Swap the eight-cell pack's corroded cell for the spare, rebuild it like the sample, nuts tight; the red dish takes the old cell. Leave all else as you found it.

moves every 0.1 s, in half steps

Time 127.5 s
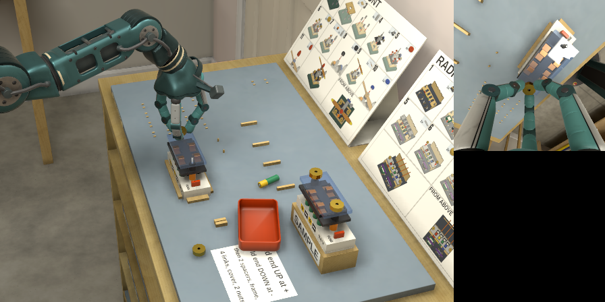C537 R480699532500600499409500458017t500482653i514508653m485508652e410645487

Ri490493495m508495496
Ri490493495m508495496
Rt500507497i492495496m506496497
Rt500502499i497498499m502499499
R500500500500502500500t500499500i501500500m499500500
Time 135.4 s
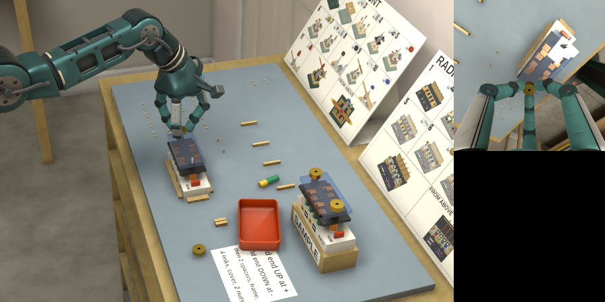C537 R480699532500600499409499458018t500482651i515509651m486508651e410645487

Rt500504498i494496497m506497497
Rt500503499i495497498m504497498
Rt500501499i498499499m502499499
R500500500500502500500t500500499i500500499m499500500
R500500500500506500500t500499500i501501500
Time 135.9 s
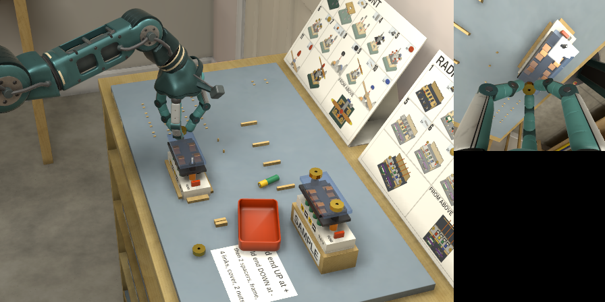C537 R480699532500600499409500459020t500481651i516509651m484509651e410645487

R500500500500516500500t500499500i501501500m499501500
R500500500501552502500t500498500i502501500m498501500
R498500501501588502500t500498500
R501500502500606500500
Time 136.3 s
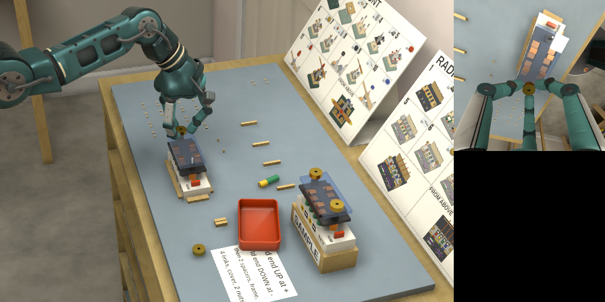C537 R480699532499600500400499494025t500479651i518510651m483510652e411644490

R501500502497610499500m498501500
R501500502497612499500t500499501i502501501m498501501
R501500502500612500500t500498501m497501501
R503500501500610500500i502501501
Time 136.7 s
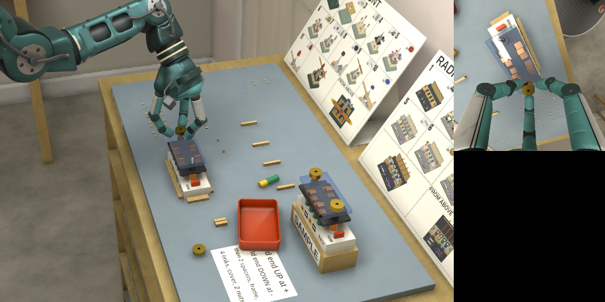C537 R480699532499600501428499569028t500477652i519511652m481511652e418636500

R503498501500608500500i502501501
R503498501500604500500t500499500
R502500499500598500500
R500500500498568501500
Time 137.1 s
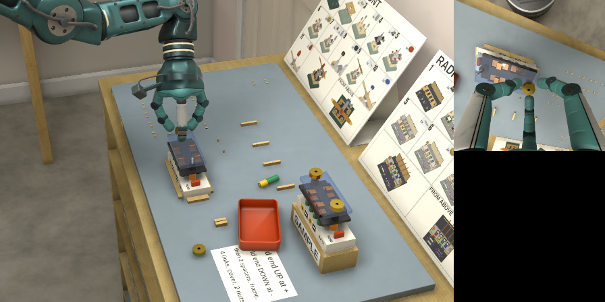C537 R480699532500600501496499600031t500476652i521512652m480512652e431623509

hold
hold
R499500498500500500500
R499500498
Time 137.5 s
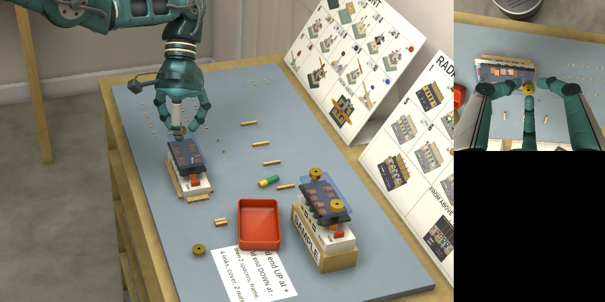C537 R480699532500600500509500600031t500476652i521512653m480512652e434618510

hold
Rt500501500i498499500m501499500
R500500500t500507500i494496500m506496500
R500500500500498500500i495497500m504497500
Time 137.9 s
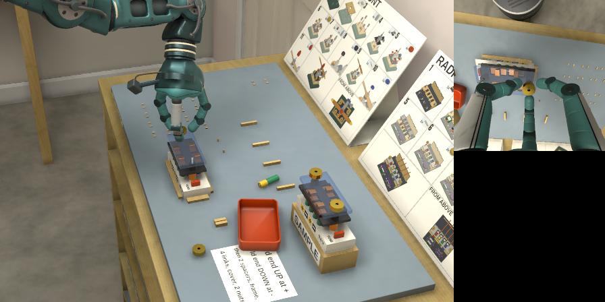C537 R480699532500600500509500600027t500478652i519511653m481511653e434619510

R498500501500494500500t500504499i494497498m506497498
R498500501500488500500t500499500i497498500m503499500
R500500500500456500500t500501500i499500500m501500500
R500500500500416500500t500505498i495497498m505497498
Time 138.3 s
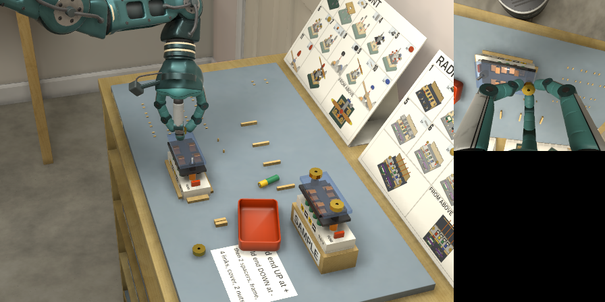C537 R480699532500600501494499600021t500480653i516509653m485509653e431623509

R497500499500396500500t500510496i490494494m509495495
R499498498502390499500t500512495i486492492m513493493
R500498500502390499500
R500498500500390500500i488493493
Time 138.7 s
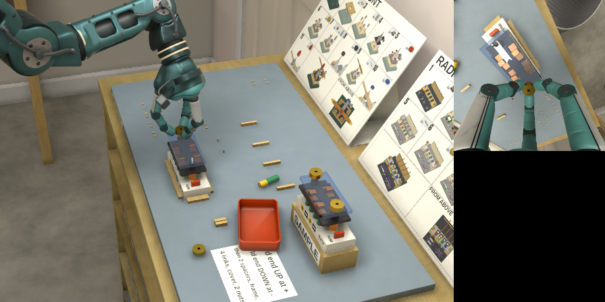C537 R480699532499600501424499565018t500482652i515508652m486508652e418637499

R500498500499390498500
R499498498502390499500
R499498498502390499500
R500498500502394499500
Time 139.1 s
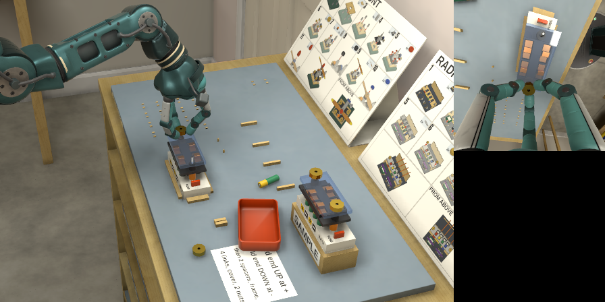C537 R480699532499600500401499489018t500482652i515508652m486508652e411644490

R500498500501428497500
R501498502499470498500
hold
hold
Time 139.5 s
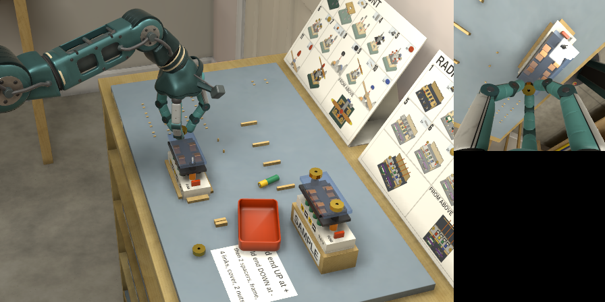C537 R480699532500600499409499458018t500482652i515509652m486508652e410645487

Rt500509496i490493495m509494495
R500498500500502500500t500504498i495497498m504497498
R500498500500506500500t500499500i501500500m499500500
R498498501500518500500t500499500
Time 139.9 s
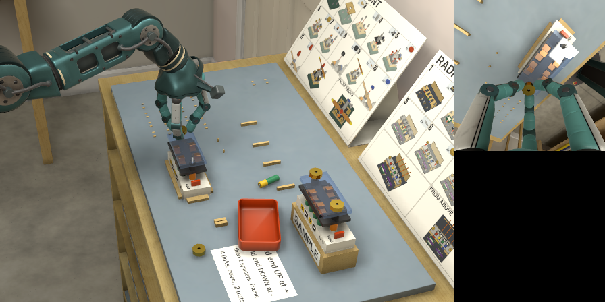C537 R480699532500600499409499460020t500481652i516509652m485509652e410645487

R498500501501552502500t500498500i501501500m499501500
R500502500501588502500t500498500i501501500m498501500
R500502500500606500500t500496500i503502500m496502500
R500500500497610499500
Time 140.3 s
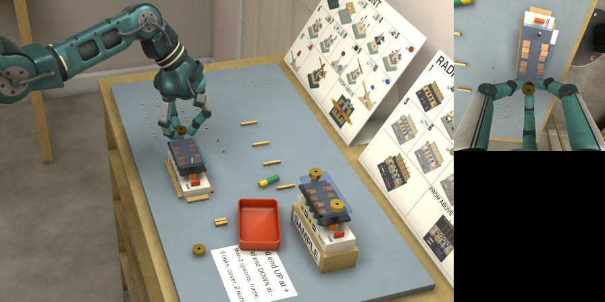C537 R480699532499600501401499514025t500478653i518510652m483510652e412642492

R501500502497610499500t500498500m497502500
R503500501500610500500i502501500
R503500501500610500500
R503498501500610500500m499501500
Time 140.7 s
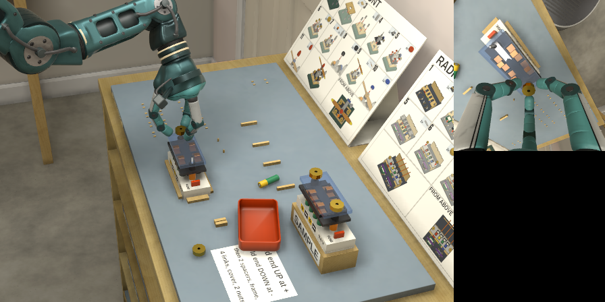C537 R480699532499600501443499582030t500476653i520512652m480512652e421633503

R500498500500608500500
R500500500498602501500
R500500500498566501500
R499498498
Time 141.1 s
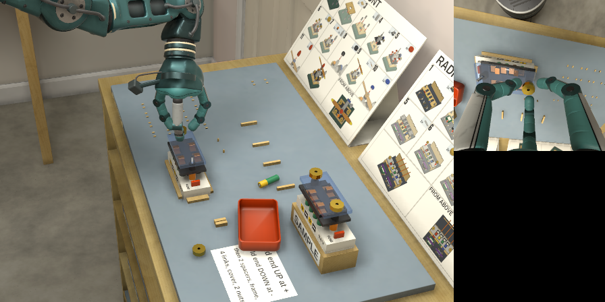C537 R480699532500600501507499600031t500476653i520512652m479512652e433619510

hold
hold
Rt500502500i498499500m501499500
R500500500500498500500t500508500i493496500m506496500
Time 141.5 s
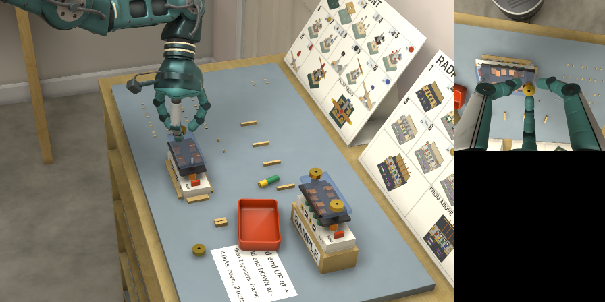C537 R480699532500600501509499600031t500476652i520512652m479512652e433619510

R502500499500494500500t500506500i496497500m505497500
R500500500500482500500t500504498i495497497m505497498
R501500502500448500500t500507496i491495495m509495495
R498500501500412500500t500510495i487493493m512493493
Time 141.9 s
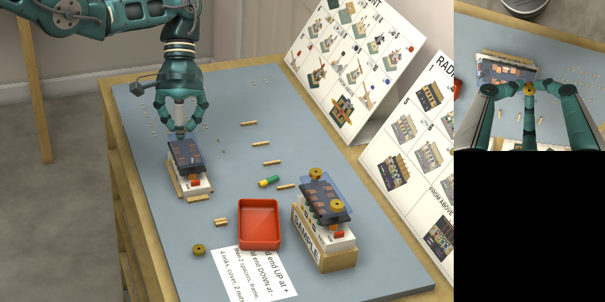C537 R480699532500600501490499600019t500482652i515509651m484509651e430624508

R498498501502394499500
R498498501502390499500m510494495
R498498501500390500500
R498498501500390500500
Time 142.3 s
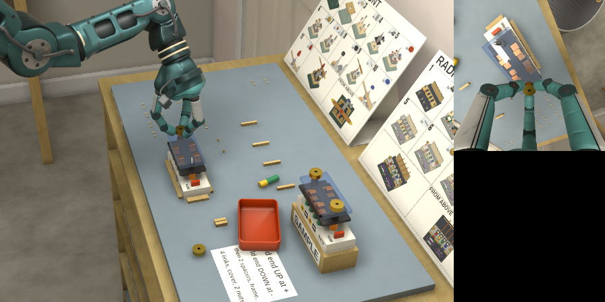C537 R480699532499600500422499562018t500482651i515508651m485509651e418637499

R500500500502390499500i489493494
R497500499502390499500
R497498499502390499500
R500498500502398499500
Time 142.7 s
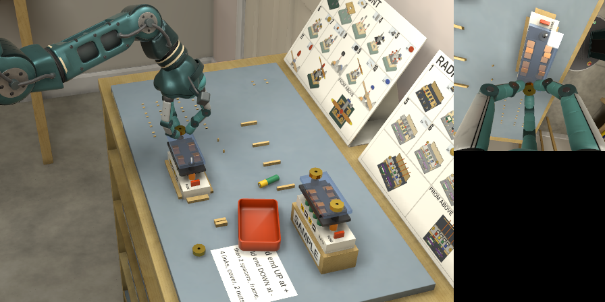C537 R480699532499600499401499486018t500483651i515509651m485509651e411644490

R502498499501436497500
R500498500502476499500
hold
R500498500500500500500
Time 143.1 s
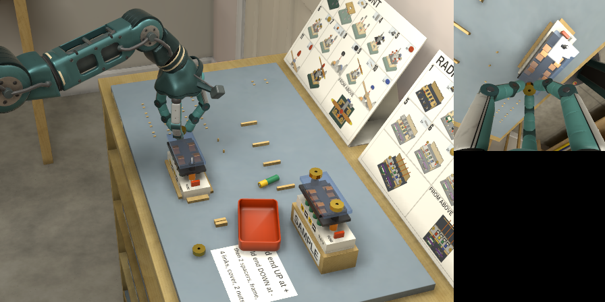C537 R480699532500600500409499458018t500483651i515509651m485509651e410645487

hold
R500494500
R500490500
R498490501
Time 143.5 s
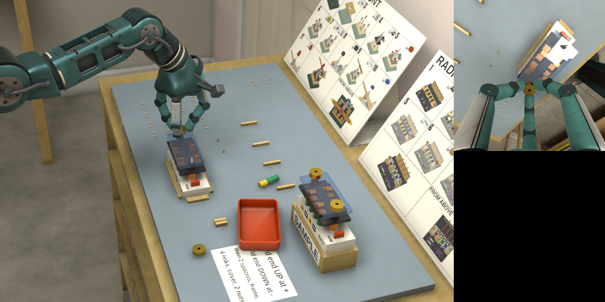C537 R480698532500600499409499458018t500483651i515509651m485509651e410645487

Rt500507497i490493495m509495496
Rt500508496i489492494m510494495
Ri488492493
Rt500506497i491494495m507496496
R501502502t500502499i497498499m502499499
R501506502500502500500t500499500i501500500m499500500
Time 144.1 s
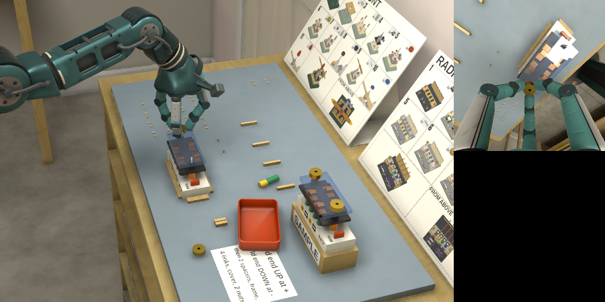C537 R480698532500600500409500458019t500482651i516509652m485509651e410645487

R500506500500506500500t500499500m499501500
R499502498500516500500t500498500i502501500m499501500
R499502498500552500500t500497500i502501500m498501500
R500502500499590503500t500497500i502501500m498501500
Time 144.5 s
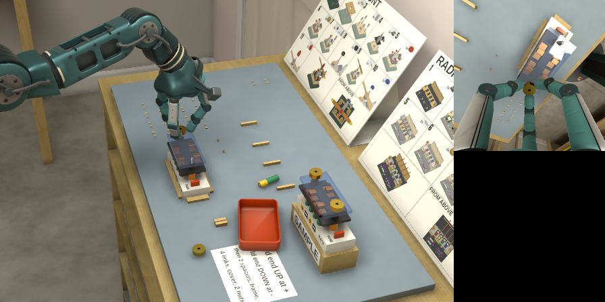C537 R480699532499600500403499475024t500479652i518510652m483510651e410644488

R501500502498606501500
R501500502499610498500t500498500i502501500m498501500
R501500502499610498500i502501500m498501500
R501500502500610500500t500499501i502501500m498501501
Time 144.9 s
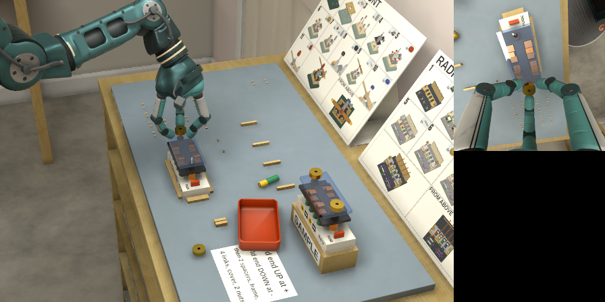C537 R480699532499600500410499544028t500477652i519511652m481511651e416639497

R503498501500610500500t500499501m498501501
R502498499500608500500
R502500499500606500500
R502500499500600500500
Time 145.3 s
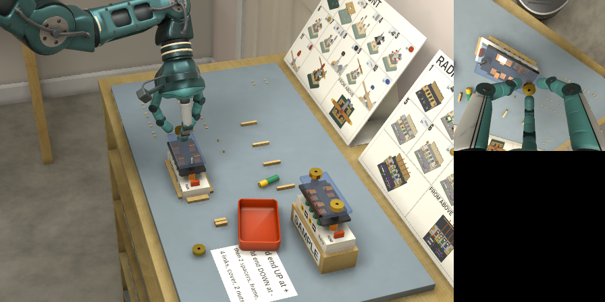C537 R480699532500600501479499598031t500476653i521512652m479512652e427627507

R500498500498566501500
R499498498498526501500
R499500498
hold
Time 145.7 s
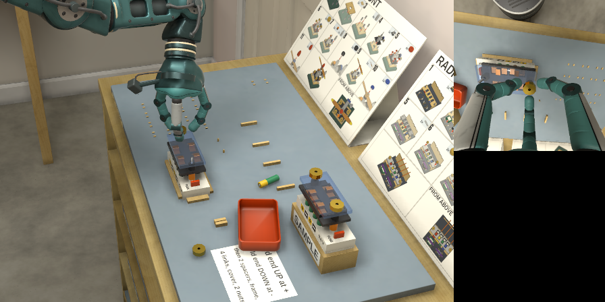C537 R480699532500600500509500600031t500476653i521512652m479512652e434619510

Rt500502500i499500500m501499500
Rt500507500i494497500m506496500
Rt500506500i495497500m505497500
R500500500500494500500t500504498i495497498m506497498
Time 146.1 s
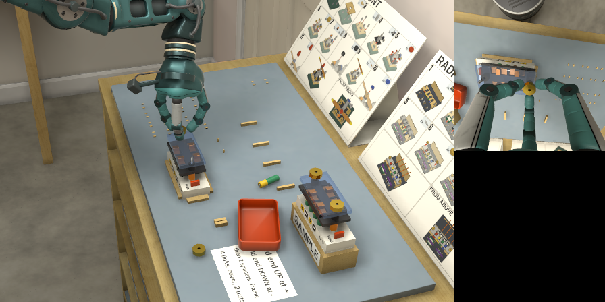C537 R480699532500600500509500600022t500481653i517510652m483510653e434619510

R498500501500488500500t500501500i498499500m502499500
R498500501500456500500i500500501
R500500500500416500500t500504498i496498498m504498498
R497500499500396500500t500509496i490494495m509495495
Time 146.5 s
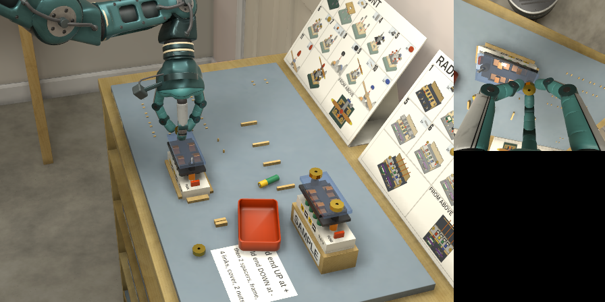C537 R480699532500600501475499597021t500481653i517510653m485509652e427627507

R498498501500392500500t500511495i486492493m513493493
R500498500500390500500
R500498500502390499500i488493493
R499498498502390499500
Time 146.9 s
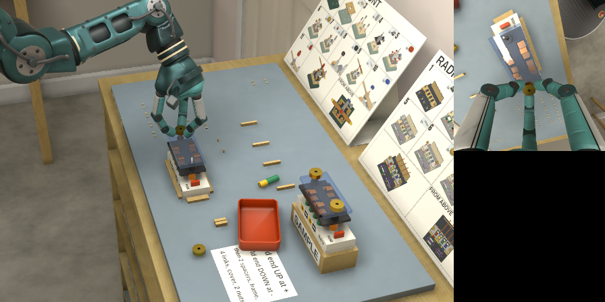C537 R480699532499600500413499548018t500482652i515509652m486508652e415639497

R499498498500390500500
R500498500500390500500
R500498500502394499500
R500496500501428497500
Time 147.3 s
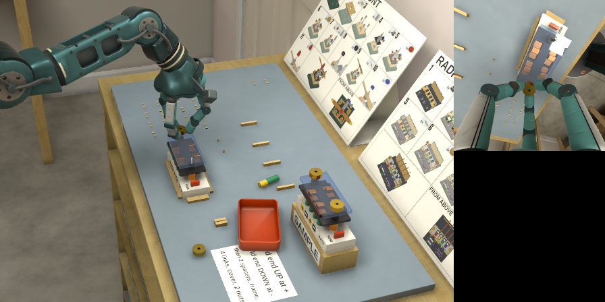C537 R480699532499600499404499471018t500482652i515509652m486508652e410644488

R500498500501470497500
R501498502
hold
R500498500
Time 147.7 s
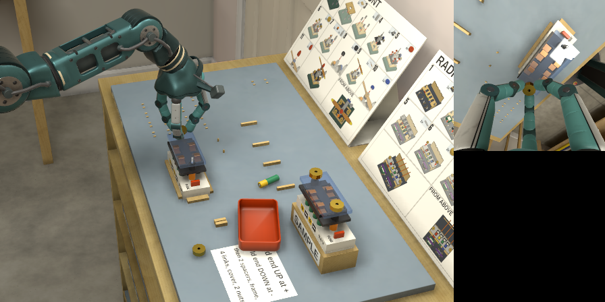C537 R480699532500600500409500458018t500482652i515509652m486508652e410645487

hold
R500496500
R498492501
R498490501
R498492501
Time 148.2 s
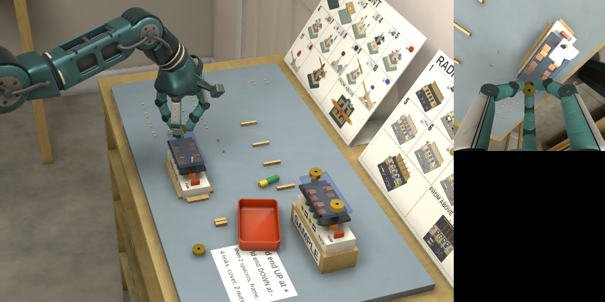C537 R480698532500600500409500458018t500482652i515509652m486508652e410645487

Rt500511495m510493494
hold
hold
R499502503t500506497i493495496m506496496
R501506502500502500500t500501500i499499500m501499500
